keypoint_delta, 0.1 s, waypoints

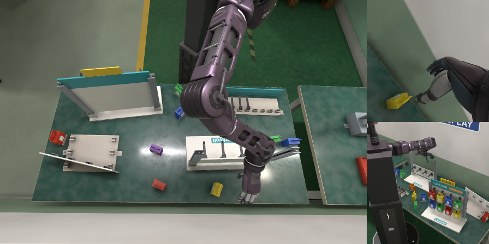R 243 706 9, -24 96 -17, 17 -13 -98, 64, tips 12 1 105, 18 78 105, 3 78 105, -11 79 102, -23 80 90. Base. Camera 920, 4 94 34, 100 -4 0

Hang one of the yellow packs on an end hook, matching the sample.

R474544479531499536478508526t500500500i500500500m501500500r500499500l500500500 B500500500
